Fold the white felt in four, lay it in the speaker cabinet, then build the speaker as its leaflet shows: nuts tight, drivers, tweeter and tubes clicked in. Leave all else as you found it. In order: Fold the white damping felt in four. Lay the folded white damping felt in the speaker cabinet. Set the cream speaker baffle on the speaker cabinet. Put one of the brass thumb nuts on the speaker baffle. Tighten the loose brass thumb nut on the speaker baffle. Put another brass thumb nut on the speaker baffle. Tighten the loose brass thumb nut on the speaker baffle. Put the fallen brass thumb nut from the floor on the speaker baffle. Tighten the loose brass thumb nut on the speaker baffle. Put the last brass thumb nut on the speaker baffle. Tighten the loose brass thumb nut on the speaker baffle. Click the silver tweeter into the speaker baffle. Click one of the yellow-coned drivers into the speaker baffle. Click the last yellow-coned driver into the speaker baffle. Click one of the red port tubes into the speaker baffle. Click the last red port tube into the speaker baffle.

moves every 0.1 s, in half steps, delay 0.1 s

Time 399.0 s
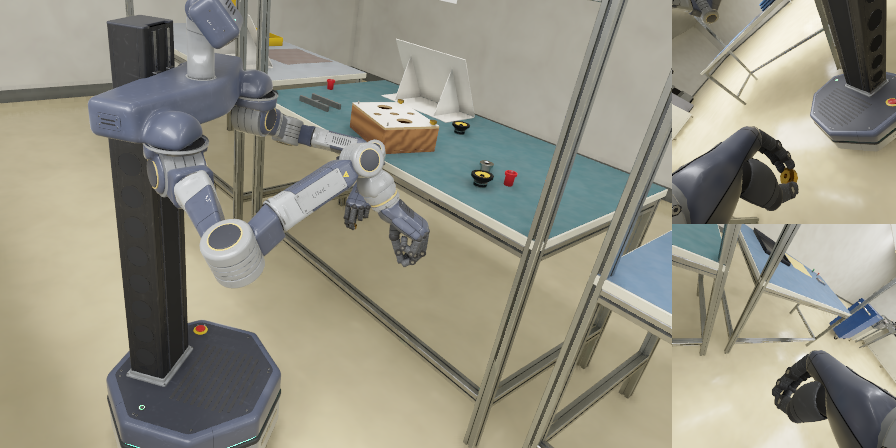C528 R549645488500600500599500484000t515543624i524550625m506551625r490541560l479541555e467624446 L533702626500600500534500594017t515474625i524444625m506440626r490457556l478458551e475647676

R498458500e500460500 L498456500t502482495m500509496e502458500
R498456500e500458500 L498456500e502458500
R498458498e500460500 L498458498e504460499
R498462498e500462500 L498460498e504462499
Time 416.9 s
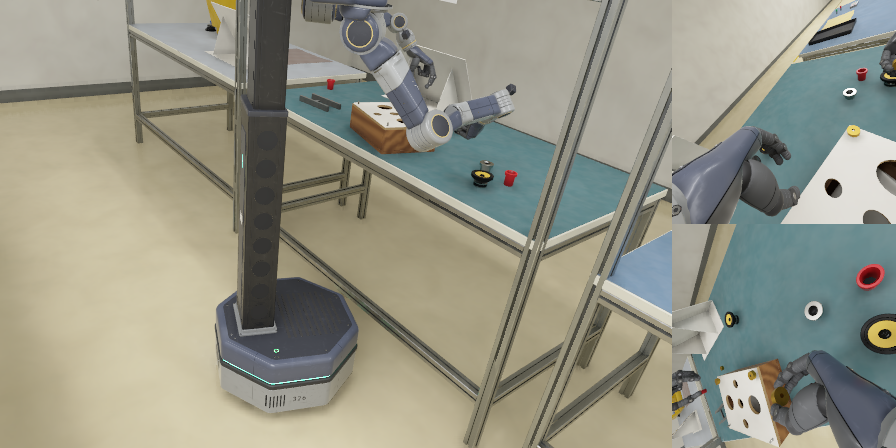C528 R613626681438514577549583525018t516529624i525562626m507563625r490543556l478541551e570608584 L592620764500599487400501505038t515480625i524427626m506427625r490460566l479461559e489563774

R489494504494476471500 L474508578521484502500
R489494504494478471500 L475516584511474502500e484494499
R489496504494478471500 L476520588504466499500e492498500
R489496504494478471500 L479522592502462500500e494500499
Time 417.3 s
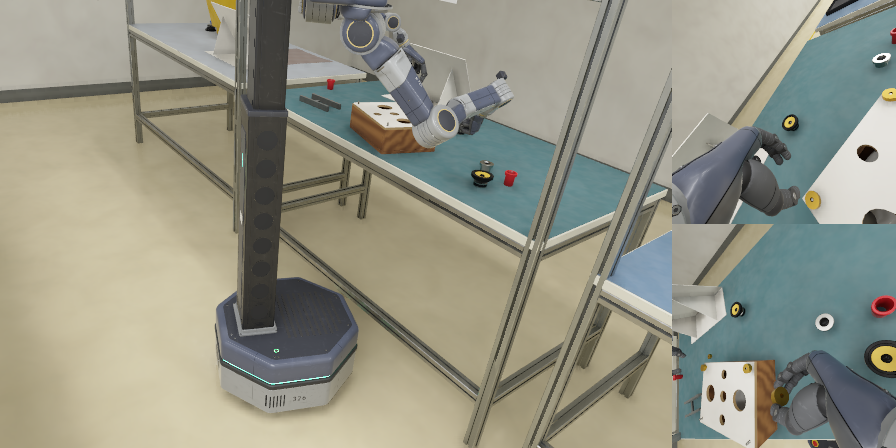C528 R610626682431532564562572531018t516529624i525562626m507563625r490543556l478541551e574605585 L587623782500600500400500491038t515480625i524427626m506427625r490460566l479461559e484561774

R488494502494478469500 L481524591502460500500e502504500
R488494502494478469500 L481524591502460500500e508504500
R487494505494478471500 L480526589500462500500e516510501
R487494505494478471500 L482528585500462500500e516512499
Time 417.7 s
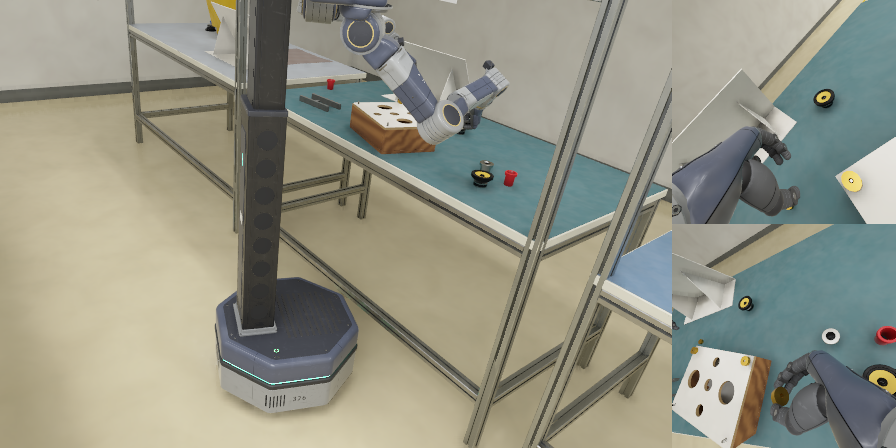C528 R608626683431551550571558540018t516529624i525562626m507563625r490543556l478541551e576602585 L582629803500600500407500463038t515480625i524427626m506427625r490460566l479461559e484561774

R486496503494478471500 L480532579502464500500e525514501
R486496503494478471500e514484499 L482548565502470500500e524522499
R487494505494478471500e514482499 L485564548502478500500e526534495
R487494505494478471500 L486576531502486500500e525542493
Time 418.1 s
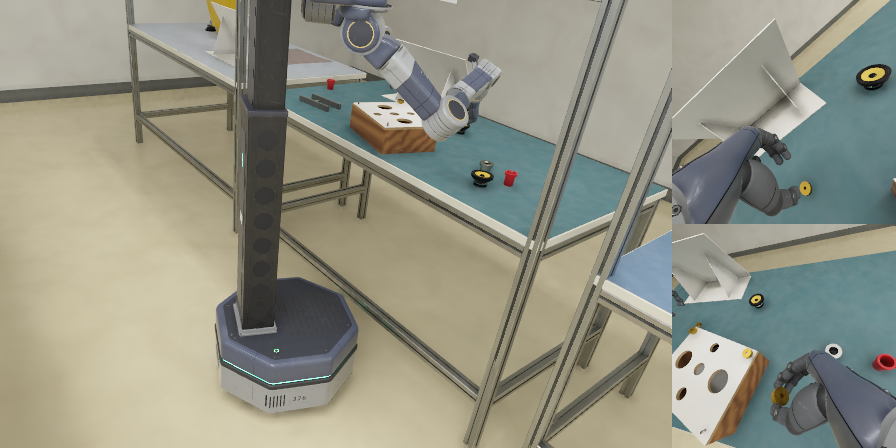C528 R606626684437569536575543550018t516529624i525562626m507563625r490543556l478541551e579599585 L579639819500600499419499441038t515480625i524427626m506427625r490460566l479461559e487565774

R484496503494478471500 L487578519502490500500
R484496503494478471500 L490566510502492500500
R484496503494476471500 L493546505500494500500
R484496503494476471500 L496524501
